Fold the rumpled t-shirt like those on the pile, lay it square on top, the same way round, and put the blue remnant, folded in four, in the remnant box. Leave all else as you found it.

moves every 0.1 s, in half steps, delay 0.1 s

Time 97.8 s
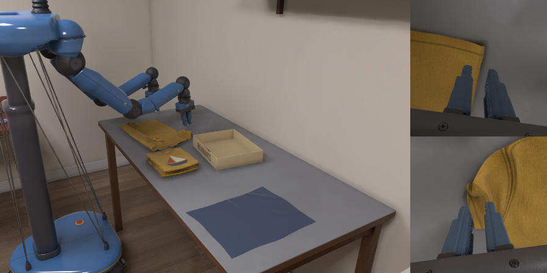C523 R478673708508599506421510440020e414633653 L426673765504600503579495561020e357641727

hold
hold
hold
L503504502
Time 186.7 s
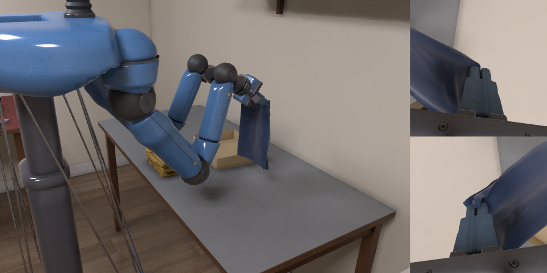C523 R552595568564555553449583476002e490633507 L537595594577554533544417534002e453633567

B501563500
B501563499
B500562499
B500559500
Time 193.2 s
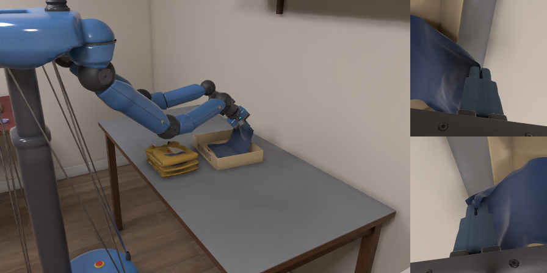C523 R556657648558573537432568473002e465623570 L544652676566572520565432533002e430617638

hold
R499500502
R497500501 L498500499
hold
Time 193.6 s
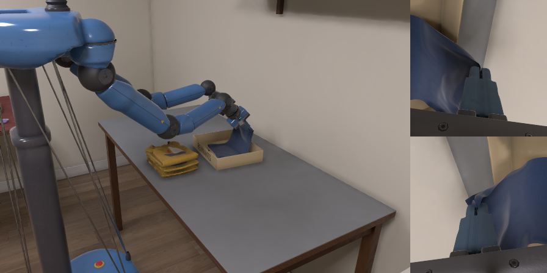C523 R556657648558573537432568473002e465623570 L544652676566572520565432534002e429617638

hold
hold
hold
R490504496499502502500 L489504495499500502500
R478508493500502504500 L476508492497502505500
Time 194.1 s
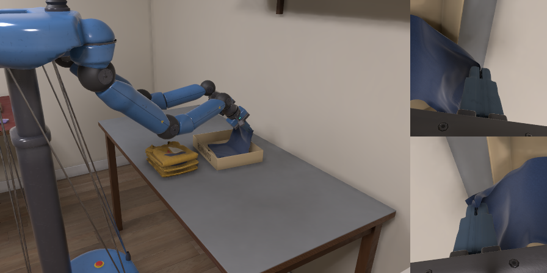C523 R555657648558573536431568473002e465624570 L543652675566573519565432534002e429618638

R472508492499502506500 L472510492499502506500
R472508492496502507500 L470510491499502506500
R470512491496502507500 L469514490496502507500
R470512491497502508500 L468516492495502508500
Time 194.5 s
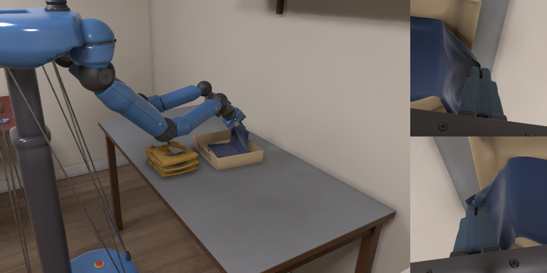C523 R549660646555577534428563473002e462627569 L536655673562576517569436534002e425623637

R470514491497500508500 L468518492496502510500
R469516493496500510500 L467518489496502510500
R469516493495502511500 L467520489496502510500
R470518491495502511500 L466522490495502511500
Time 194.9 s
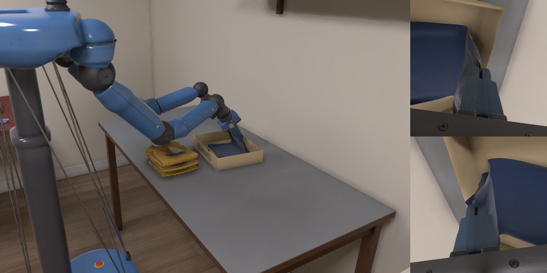C523 R542663644549581531423557472002e460629568 L529659671557581514574442535002e421626636

R469520490495500511500 L466524490495502511500
R469522493495500511500 L466524490495502511500
R471524494494500513500 L468528492494504513500
R472524492494500513500 L470528491496504514500
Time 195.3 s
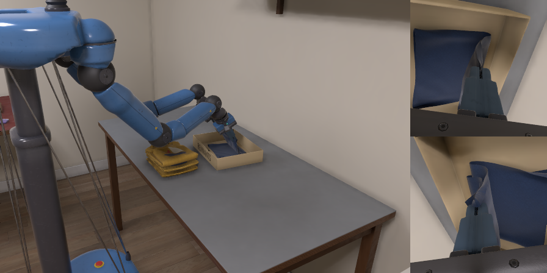C523 R535668642542587528418549470002e458631567 L521665669550586509579450535002e418629636

R474524493494502513500 L472532492496502514500
R475526494494502513500 L472532492494502513500
R478526493495502511500 L474530493495502511500
R478526493496500510500 L476532492495502511500
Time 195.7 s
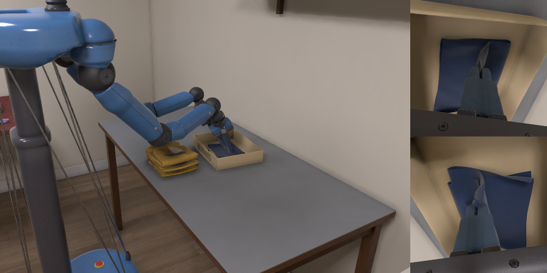C523 R530674641534591524414540469002e457631567 L515672667541591505585460535002e417630636

R481528493496500510500 L480532495495502511500
R484528495496502510500 L482530496496502510500
R487526494496502510500 L484530495497502508500
R489524495497500508500 L486530496497502508500
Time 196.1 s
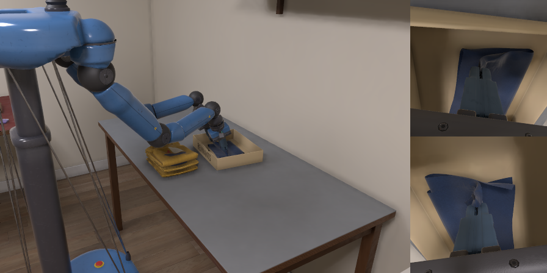C523 R526680639527594521411533469002e457631568 L511680666534594502588467535002e416631636

R490524496499500506500 L489528498499502506500
R489522498498500503500 L492524497498500503500
R494512499499500502500 L495514497498500503500
hold
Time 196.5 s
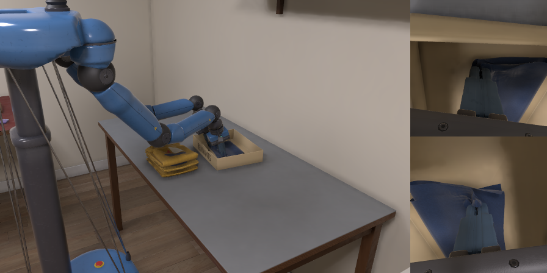C523 R524685639524595520410529468002e457631568 L509685666531595500589471535002e416631636

hold
hold
R499500497500500500513 L498498499501500498513
R498500496 L497498501
R496498495
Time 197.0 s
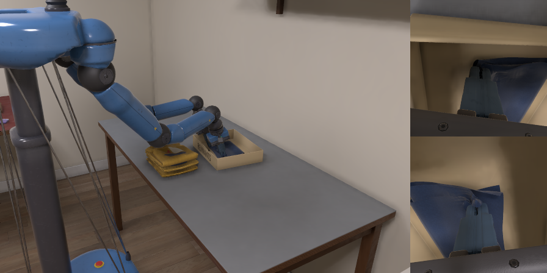C523 R524685639524595520410529469009e457631567 L509685666531595501589470535002e416631636

R496498495 L498498499
R496498495 L497498498
R494498494 L497498498
R486498492499498502500 L492498497501500503500
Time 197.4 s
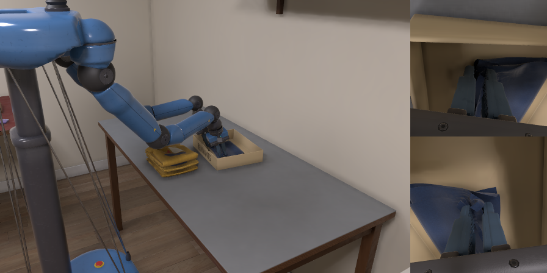C523 R523685637524595520410529469015e456633566 L508684665531595501589470535015e416631636

R480498490498498503500 L487496494500500504500
R479496489497500505500 L484494492498500503500
R479496489 L485492493498500503500
R484488492499500502500 L489486495
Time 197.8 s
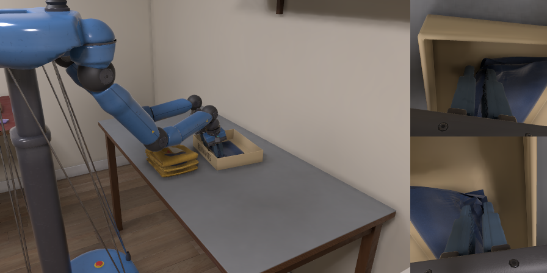C523 R519684635521596519409526468015e454635564 L505683664529596500590473535015e414633635

R488480493 L490478496
R493466493501500498500 L494466499501500498500
R496454495504500493500 L496456500503500495500
R499446497505500489500 L497448501504498490500
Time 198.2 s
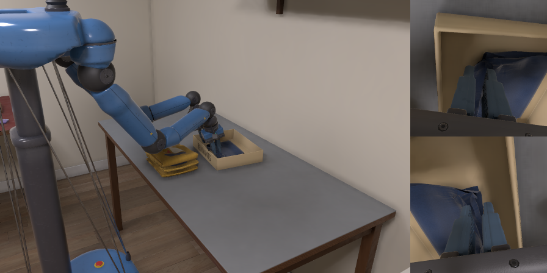C523 R517677634523595520410529468015e452636563 L504676664530595501589471535015e413634635

R501444498503502488500 L497446501503498488500
R500450500504502490500 L499454502505500489500
R500462500503500492500 L499466502504500490500
R501480498 L499480502
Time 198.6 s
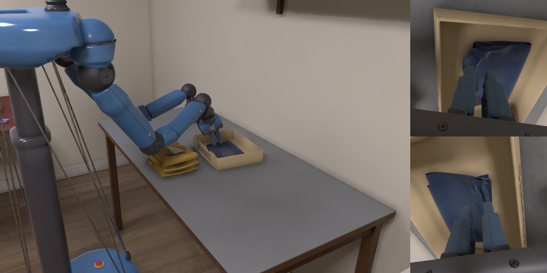C523 R517666633531593522412537469015e450637562 L503666664538592504586463534015e410636634

R501494498501500498500
hold
hold
R512506507498500503491 L514508500500500504492
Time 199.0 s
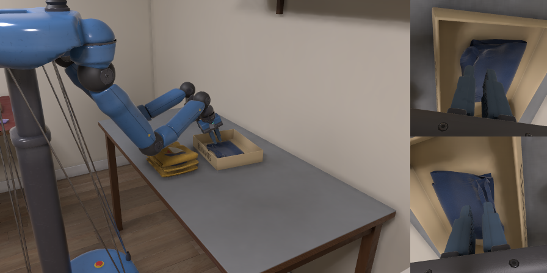C523 R517665633531592523412537469015e450637562 L503665664539592504586463534015e410636634

R523516517493500507500 L528516501501500510500
R528522520492500509500 L535520505501500513500
R529524518492500509500 L536524506501500513500
R529526518492500509500 L535526505500500512500
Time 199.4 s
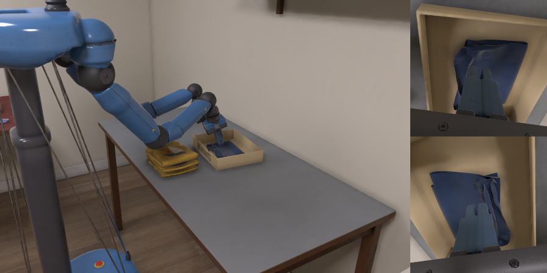C523 R523670637525595517410530468003e457631568 L511670665530595504589470534003e419629636

R527526517493500507500 L530528505501500510500
R525530513494500506500 L525530506499500509500
R520534510496500507500 L522534507497500508500
R516536508499500506500 L517536506499500506500
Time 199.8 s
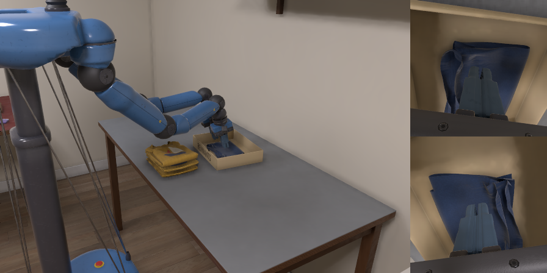C523 R529677640520597512409523466003e463622574 L517677666523597503591477534003e428619638

R511538505500500504500 L511536505500500504500
R506536501500500504500 L506536501498500503500
R502530501 L502532501
R500518500499500502500 L499518502
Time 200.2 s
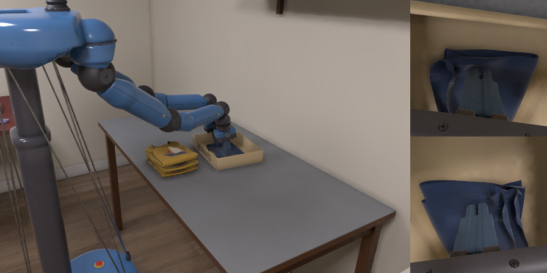C523 R530685641516598512408520466003e467618576 L519685667520598502592481535003e433612640

hold
hold
hold
R492498497 L495496497500500504500
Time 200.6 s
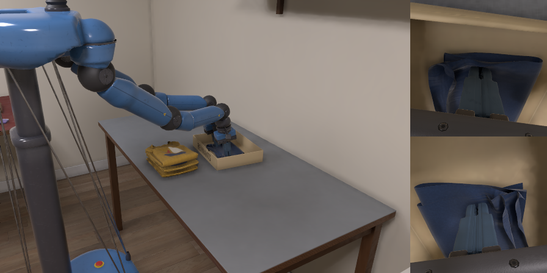C523 R530686641516598511408519466003e467617576 L518686667520598502592480535003e433612640

R485500493499500502500 L490494494499500506500
R484500492500500504500 L486492492498500503500
R481498493499500506500 L482496491498500503500
R480500490 L483500494497500505500
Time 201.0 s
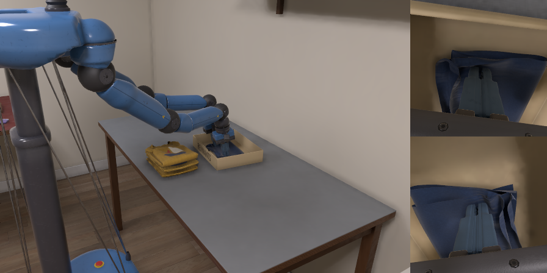C523 R527686640513599511407516466003e465620575 L515685666517599501592484535003e431614639

R482500491498500503500 L485500493
L490500496501500503500
hold
R498500499
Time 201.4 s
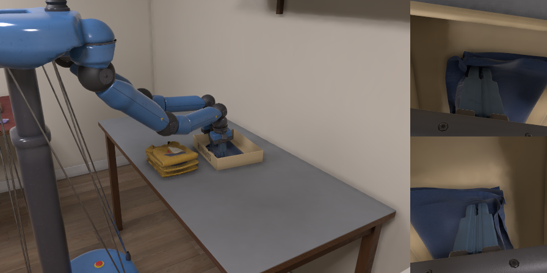C523 R525686638512599510407514466003e464622574 L513685665514599500593486535003e430616639

hold
hold
hold
R500480500501500498500 L498482499499500497500
R500460500504500498500 L497462501499500494500
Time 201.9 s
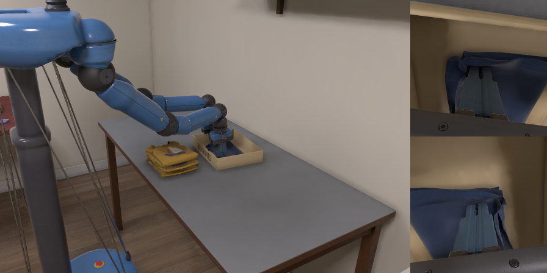C523 R524686638512599510407514466003e464622573 L513685665515599500593486535003e429617639

R499452497505498496500 L496454502497500493500
R500448493506498494500 L496452502498500492500
R502446489508500491500 L496450507500500488500
R505446489509498489500 L495446508502498485500
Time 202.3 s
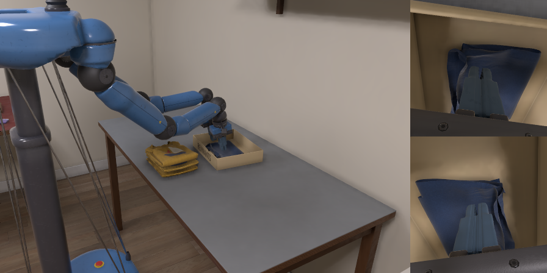C523 R525675638516598514408520466003e461627570 L513674666521598499592481535003e425622638

R504446486510498487500 L492446509502498482500
R502446485510498487500 L491448511501498484500
R502448485508498486500 L491448511501498484500
R504450486508498486500 L494450510502498485500
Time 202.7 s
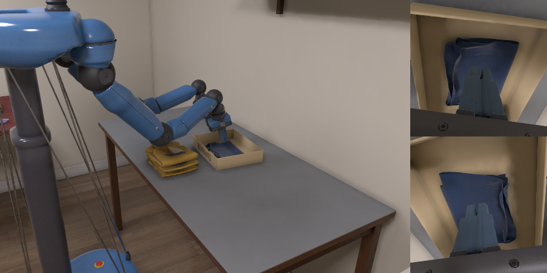C523 R525662634525594522411531466003e458632566 L511662668533594501588469536003e419627638

R503454488509498489500 L494456510501498487500
R504458490508498491500 L495460508500498488500
R501476494 L497476505
hold
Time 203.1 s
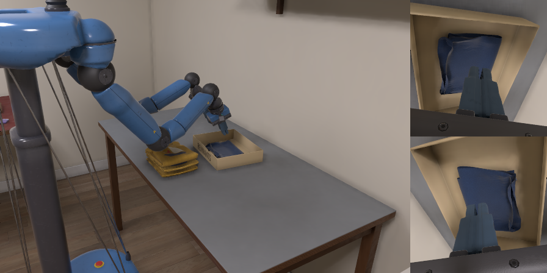C523 R526653632532590528415541467003e457634563 L510653670542591502584460537003e417629639

R500500500 L500500500500500500500
hold
R500498496500500500540 L494498501501500498540
R500490477502500497540 L477490507504498498540
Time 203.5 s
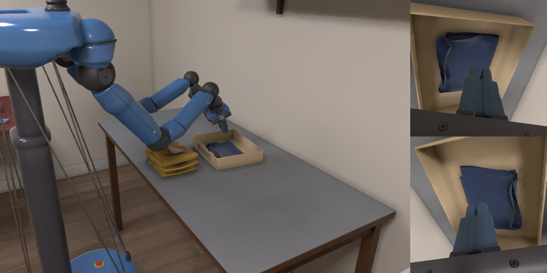C523 R526653632532591528414540467003e457634563 L510653670543590502584460537003e417630639

R503480454503498492540 L458480514508494495540
R503474443503498492540 L448472519511494493540
R503472438503498492540 L442470521511494493540
R505470435502498489540 L441470522511492493540
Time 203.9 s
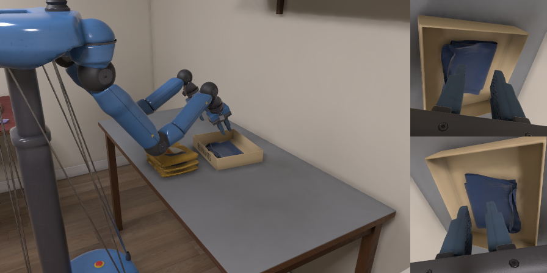C523 R527648622536588530417545467037e455638556 L500648674546588510580454537043e409636638

R505470432502496489540 L437470525511492493540
R505472428504496490540 L433470524511492493531
R502472426505498489540 L430472522513492491500
R495474424501498487535 L429476519511492493500
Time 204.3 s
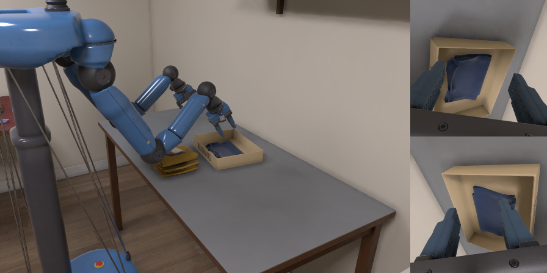C523 R528642606542584534422553467067e452643548 L486641679551584521575446538094e399642636

R494478423499498487500 L427480518510492495500
R490482425497500486500 L426484517509492494500
R486484428497500486500 L428488514507492493500
R487486430497500486500 L432488511507494493500
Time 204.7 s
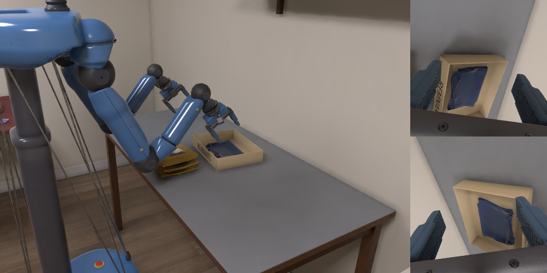C523 R526637589551579534428561465094e446647539 L469637683554579530569439538094e388647633

R487488433496500488500 L436488512508494495500
R487490438497500489500 L440490512507494497500
R489492446499500490500 L447492509505494496500
R494494468499500494500 L469496504
